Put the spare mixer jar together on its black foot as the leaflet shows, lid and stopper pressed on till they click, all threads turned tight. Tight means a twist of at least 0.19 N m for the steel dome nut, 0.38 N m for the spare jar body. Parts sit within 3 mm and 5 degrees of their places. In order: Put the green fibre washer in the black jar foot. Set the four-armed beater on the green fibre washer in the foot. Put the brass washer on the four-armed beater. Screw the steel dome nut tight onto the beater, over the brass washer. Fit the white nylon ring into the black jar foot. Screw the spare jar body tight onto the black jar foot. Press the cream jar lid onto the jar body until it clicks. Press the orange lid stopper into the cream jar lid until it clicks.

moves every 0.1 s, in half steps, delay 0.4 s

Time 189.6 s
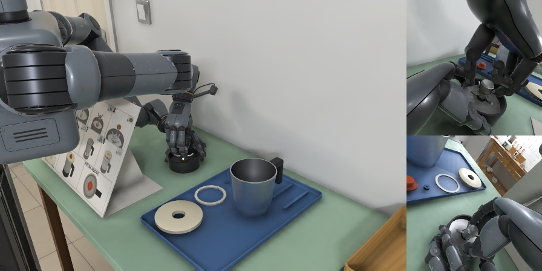C527 R479640504500600500468500405042t517518623i526575624m506577624r487540566e479563447 L480650507502556417400509504093t516507623i529395624m506400625r486458556e399562567

R500466498
R500464498
R500474500 Lt499479503i499515504
R500488500
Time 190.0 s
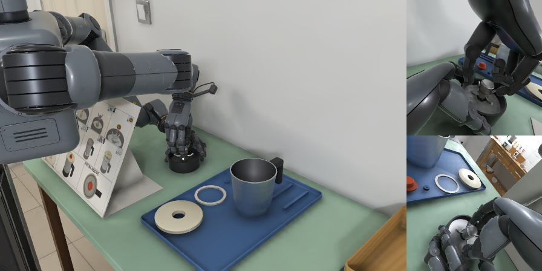C527 R478639504500600500468500405044t517517623i526577625m506577624r487540566e480563447 L480650507502556417400509504093t516507623i529395624m506400625r486458556e399562567

hold
hold
hold
hold
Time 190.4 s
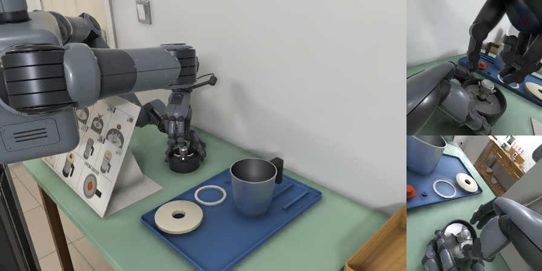C527 R478632504500600500468500405044t517517623i526577625m506577624r487540566e482559445 L480650507502556417400509504093t515507623i529395624m506400625r486458556e399562567

hold
hold
hold
L500500500500500500500
hold
hold
hold
L500500500
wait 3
Lt501480503i499513503
Lt500491502i500506502m500503500
Lt501500500i500499500m500499500
Lt500501500
Li500498499m500498500
Lt500501500i500499500m500497500
Lt500502499m500496500
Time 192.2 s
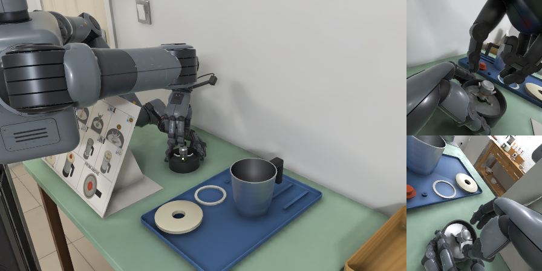C527 R478632504500600500468500405044t517517623i526577625m506577624r487540566e482559445 L480650507502556417400509504094t514509623i529396624m506401626r486458556e399562567

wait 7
Lt501499500
hold
Lt501498500
hold
Lt501500500
Lt500502499
Lt500503498
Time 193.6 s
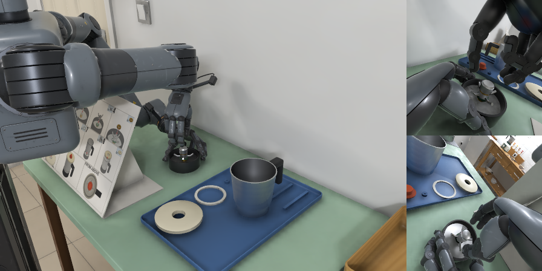C527 R478632504500600500468500405044t517517623i526577625m506577624r487540566e482559445 L480650507502556417400509504096t514513621i529394623m506396626r486458556e399562567

Lt500502499i500501500
R500500500
Li500501500
hold
Lt500499501
Li500501500
Lt500498501
Lt500497502i500503501
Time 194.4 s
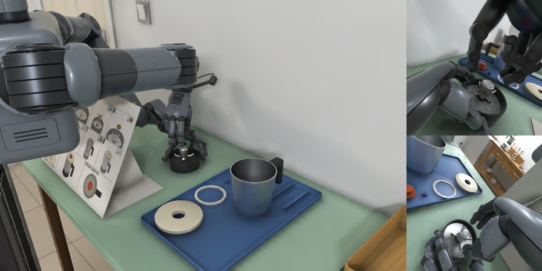C527 R479632504500600500468500405044t517517623i526577625m506577624r487540566e482559446 L480650507502556417400509504096t514516619i529394623m506396626r486458556e399562567

Li500504501
Lt500497501i499505501
Lt500499501i499506502
Li499507502
Li499508502
Li499509502
Li499509502
Lt500497501i499509502
Li499509502
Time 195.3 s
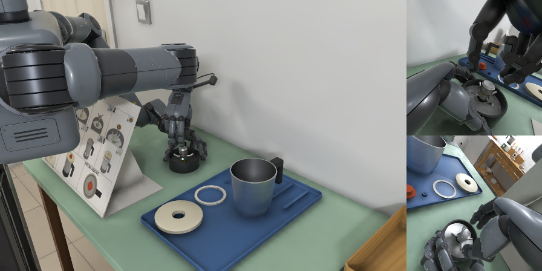C527 R479632504500600500468500405044t517517623i526577625m506577624r487540566e482559446 L480650507502556417400509504096t515513621i529397624m506396626r486458556e399562567

Lt500496501
Lt500495501
hold
Lt500492502i499509502
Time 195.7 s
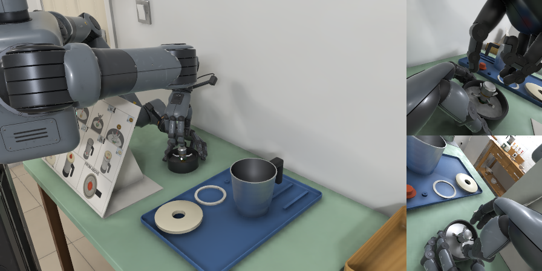C527 R479632504500600500468500405044t517517623i526577625m506577624r487540566e482559446 L480650507502556417400509504096t514514621i528401625m506396626r486458556e399562567

hold
Lt500493502i499509501
Lt500495502
Lt500497501
Lt500499500i499511502
Lt500499500
hold
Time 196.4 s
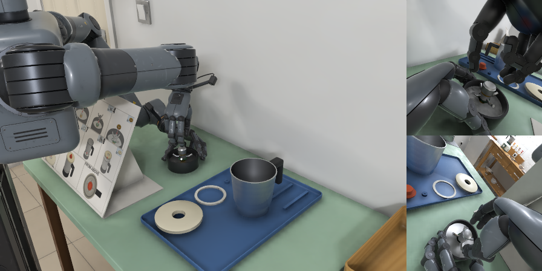C527 R478632504500600500468500405044t517517623i526577625m506577624r487540566e482559446 L480650507502556417400509504096t514516619i528401625m506396626r486458556e399562567

Li499510502
Li499509502
hold
Li499507501
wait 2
L501500516
L501498534
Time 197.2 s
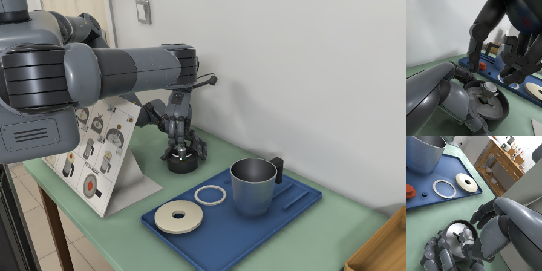C527 R479632504500600500468500405044t517517623i526577625m506577624r487540566e482559446 L480650507502556417400509504096t514521616i528403626m506396626r486458556e399562567

L502494540t500497502
L503494534t500497503i500499500
L503498512t501497503i501489498m500499500r500501504
L501502486t502498502i501486497m500498499r500502506
L499506466t502499501i501489497m500498499r500502507
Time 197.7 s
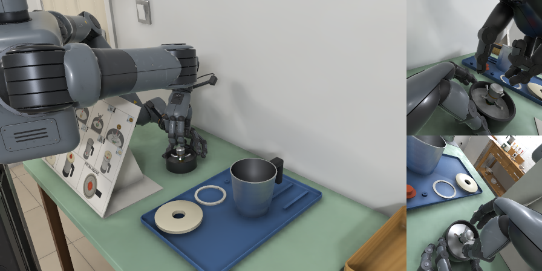C527 R479632504500600500468500405044t517517623i526577625m506577624r487540566e482559445 L480650512502556417400509504096t514517618i528409627m506396626r486458556e400561567

L498506458r500501506
L497506464t501500500m500499500
L500502474i500499500
L499502486
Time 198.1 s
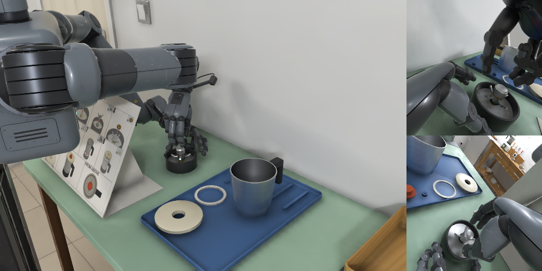C527 R479632504500600500468500405044t517517623i526577625m506577624r487540566e482559446 L480650513502556417400509504096t515513622i529397624m506395625r487459561e400560567

Lt501499501
hold
hold
Li499505502m500505500r500500501
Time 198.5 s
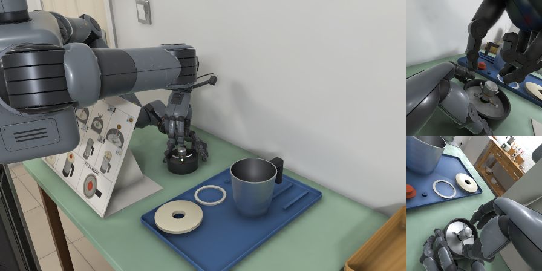C527 R478632504500600500468500405044t517517623i526577625m506577624r487540566e482559446 L480651506502556417400509504096t516514621i529393623m506393625r487460566e399563567

Li499511502m500511500
Lt500495502i499509501m500506500
Lt500487504i500499500m500499501r500500499
Lt500486504r500500498
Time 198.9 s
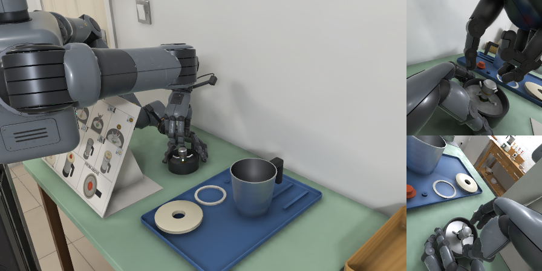C527 R478632504500600500468500405044t517517623i526577625m506577624r487540566e482559446 L480651505502556417400509504096t517514621i529394623m506393625r487460566e399563567

Lt500485503i500503502m500502500r500500497
Lt500490502i499510503r500500497
Lt500490501i499512503m500505499r500500497
Lt500489502i499512503m500504500
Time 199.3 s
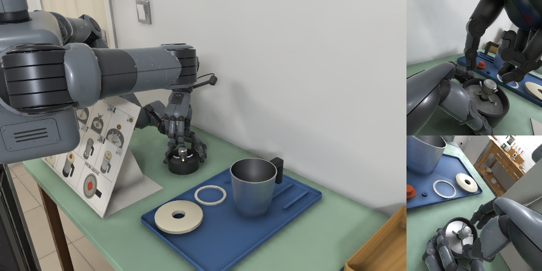C527 R478632504500600500468500405044t517517623i526577625m506577624r487540566e482559446 L480651505502556417400509504095t517509623i529396624m506399625r487460566e399563567

L500500500t501486502r500499498
Lt501484503r500499498
hold
Lt501482503i499511503m500504501r500499498
R503500492t500503500i500498500m500499500
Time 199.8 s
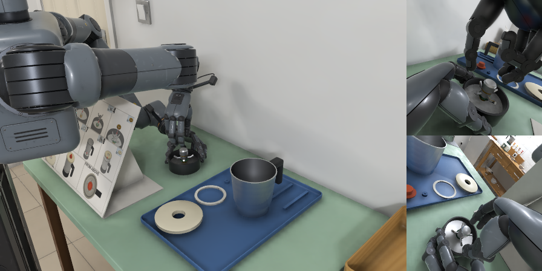C527 R479632504500600500468500405044t517517623i526577625m506577624r487540566e482559446 L480651505502556417400509504091t516507623i529397624m506402625r487460562e399563567

R504500476t500507500i500496500m500497500r500500498e522480484 Lt501481502i499513503m500505500r500499498
R505500472t500502500i500499500m500499500r500499500e524474480 Lt501480502i499514503m500506500
R503498484t500498500r500500501e511484493 Lt501478502i499514503
Re502496498
hold
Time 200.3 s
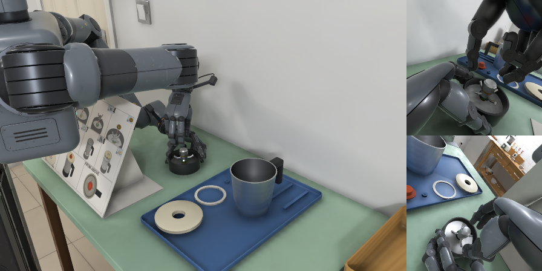C527 R479632503500600500468500405041t517518623i526576625m506576624r487540566e483559445 L480651506502556417400509504091t516507624i529396624m506402626r487458559e399563567

Lm500506500r500499499
hold
hold
hold
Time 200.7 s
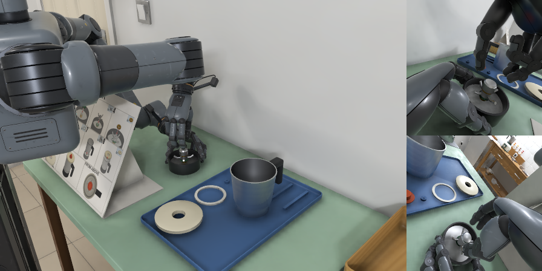C527 R479632500500600500468500405041t517518623i526576625m506576624r487540567e486555443 L480651505502556417400509504090t516506623i529398625m506403625r487458558e399563567

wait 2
R500502500t500502500i500499500m500499500
R500504500t500506500i500497500m500497500r500500498
R500506500t500501500i500499500m500499500r500500499
R500508498r500499500
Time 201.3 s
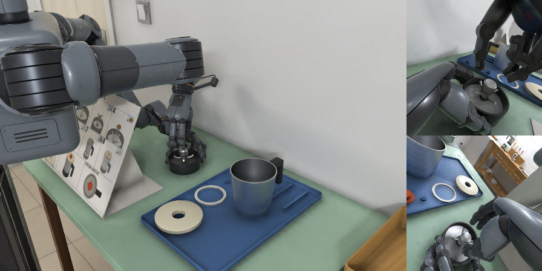C527 R479632500500600500468500405041t517518623i526576625m506576624r487540567e486556443 L480651505502556417400509504090t516506623i529398625m506403625r486457557e399563567

R500510498m500501500r500500501
R500512500
R500512500 Lt502478502i499514503r500500499
R500510500
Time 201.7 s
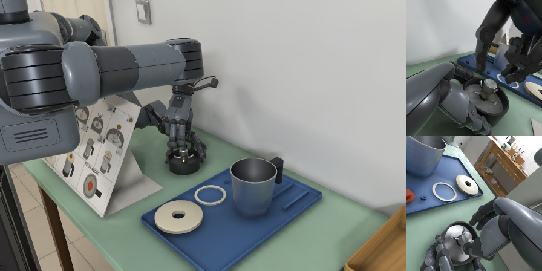C527 R479633500500600500468500405037t517520623i526574625m506574624r487540566e486556443 L480651505502556417400509504090t516506623i529398625m506403625r486457557e399563567

R498510500
R498512500
R500512500
R500510500
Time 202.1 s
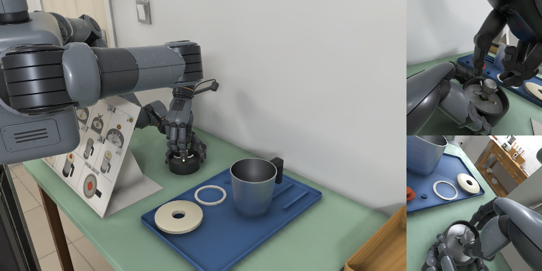C527 R479636500500600500468500405039t517519623i526574625m506575624r487540567e485558443 L480651505502556417400509504090t516506623i529398625m506403625r486457557e399563567

R500510500
R500510500
R500508500
Lm499506500
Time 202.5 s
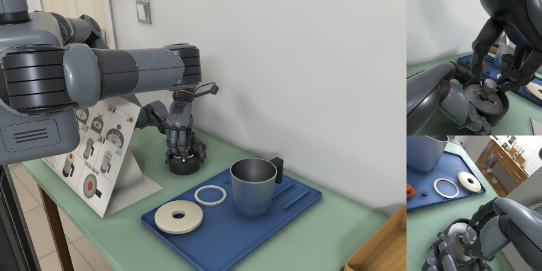C527 R479638500500600500468500405039t517519623i526574625m506575624r487540567e485559443 L480651505502556417400509504090t516506623i529398625m506403625r486457556e399563567

Lt503479502m499506500
hold
hold
Rt500505500i499495500m500495500
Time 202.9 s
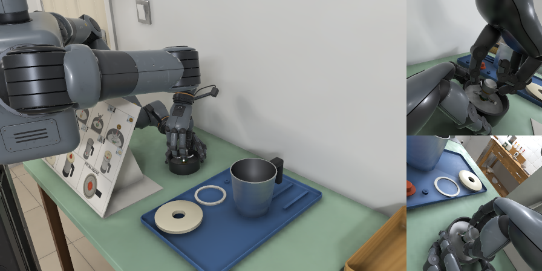C527 R479640500500600500468500405039t517519623i526574625m506575624r487540567e484560444 L480651505502556417400509504090t516506623i529398625m506403625r486457556e399563567

Rt500510500i499489500m500490500
Rt500511500i499488500m500488500
Rt500509500i499494500m500495500
Rt500503500i500499499m500501499
Rt500502499i500495499m500497499
Rt501508497i499492498m500493498r500500497
Rt501511497i499490498m500491498
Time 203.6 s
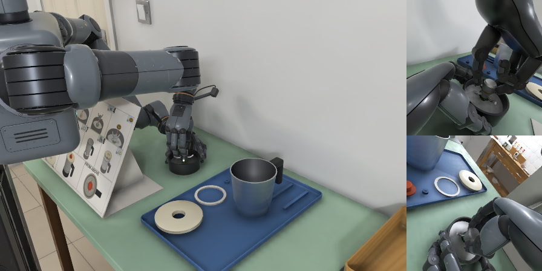C527 R479640500500600500468500405022t517527623i525566625m506566625r487540567e484560444 L480651506502556417400509504090t517507623i529398625m506403625r486457556e399563567

Rt501512496i499491497m500492497r500500497
Rt501513496i499491497r500500497
Rt502513496r500500497
R500500500r500500497
Rr500500497
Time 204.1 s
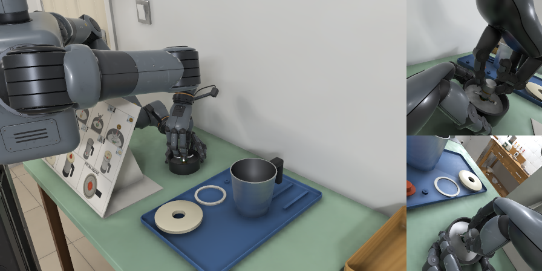C527 R479640500500600500468500405019t517529623i525564625m506565625r487540564e484560444 L480651506502556417400509504090t516507623i529398625m506403625r486457556e399563567

hold
Rr500501497
R500500500500508500500t503521493i499488496m500489496r500501498
R500500500500526500500t504533486i498482493m500483492r500501499
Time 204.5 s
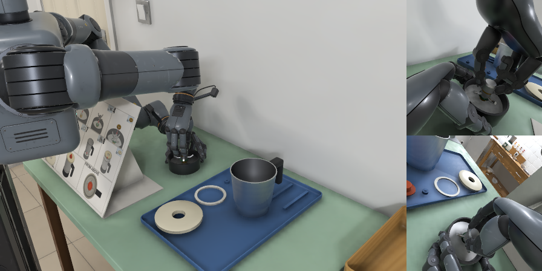C527 R479640500500600500468500405018t517529623i525563625m506565624r487541561e484561444 L480651506502556417400509504090t516507623i529398625m506403625r486457556e399563567

R502500500500540500500t505534485i498481493r500501499 Lt502480503i499514503m499507501
R502500498500546500500t505534485i498480493m500482492e511500487
R500500498500546500500
R500500498500546500500i498480492r500501500
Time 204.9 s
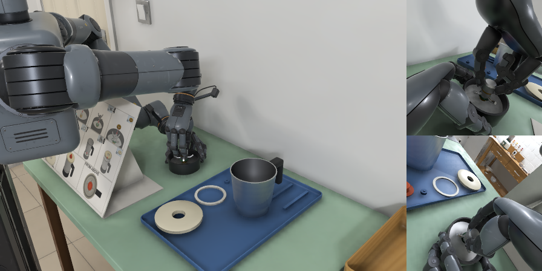C527 R479640500500600500464500407018t517529623i525563625m506564624r487541557e484561443 L480651506502556417400509504090t516507623i529398625m506403625r486457556e399563567

R500500498502546500500
R500500498502546500500
R500500500500546500500e521498472
R502500500500546500500
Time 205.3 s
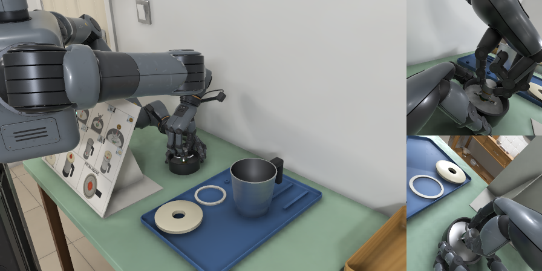C527 R479640500500600499435499424017t516530623i525563625m506564624r486542557e486561441 L480651506502556417400509504090t516507623i529398625m506403626r486457556e400563567

R502500500500546500500
R500500498502546500500
R500500498502546500500e526494460
R502500500500546500500
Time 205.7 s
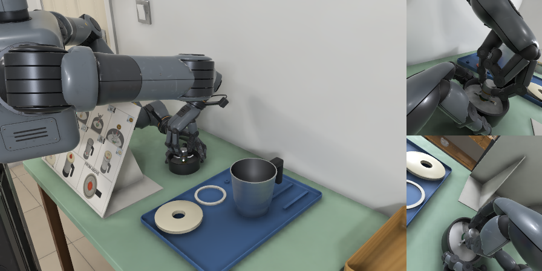C527 R479640500500600499413500452017t516530623i525563625m506564624r486543557e491562434 L480651506502556417400509504090t516507623i529398625m506403626r486457556e400563567

R502500500500546500500
R500500498502546500500t507535484
R500500498502546498500e520486458
R500500500500546498500 Lt503479503m499506500
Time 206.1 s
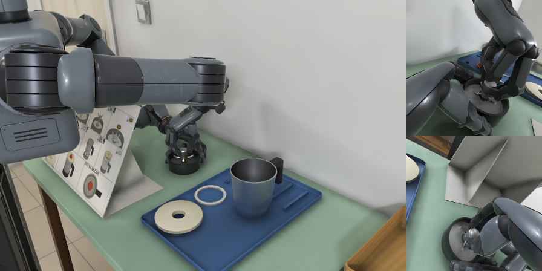C527 R479640499500600500401500485017t515530623i525562625m506564624r486543557e496562426 L480651506502556417400509504090t516507623i529398625m506403626r486457556e400563567

R502500502500540500500 Li499514503m499506500
R504500502502528500500i499484494m500480491 Li499514503m499506500
R504500500502518500500 Li499514503m499507500
R504500500500516500500 Li499514503m499507500
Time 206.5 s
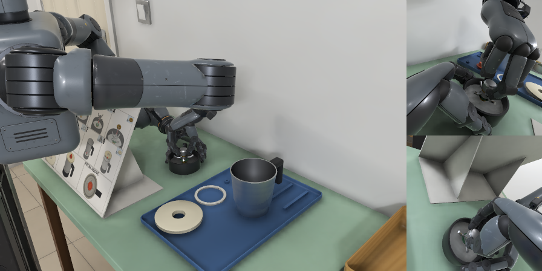C527 R479640499500600500402500519016t517530623i525561624m506565625r486543557e501560417 L480651506502556417400509504090t516507623i529398625m506403626r486457556e400563567

R502500502500516498500 Li499514503m499507500
R504500502500516498500 Li499514503m499507500
R504500502500516498500 Li499514503m499507500
R504502500500516498500 Li499514503m499507500
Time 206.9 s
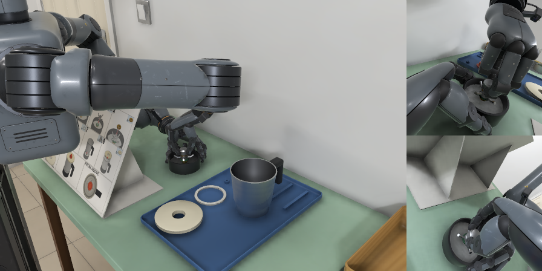C527 R478640499499600500407499538015t517530623i525560624m506565625r486543557e503559412 L480651506502556417400509504090t516507623i529398625m506403626r486457556e400563567

R504502500502516498500 Lm499507500
R504500502502516498500e503488490 Lm499507500
R504500502500516498500 Lm499507500
R504500502500516500500 Lm499507500
